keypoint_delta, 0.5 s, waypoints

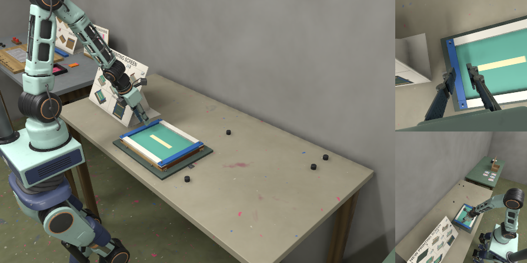R -267 783 1397, 25 93 28, 70 3 -72, 32. Base. Camera 879, -2 52 85, 100 4 0

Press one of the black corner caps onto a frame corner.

R554476409478493525507499512 B500500500
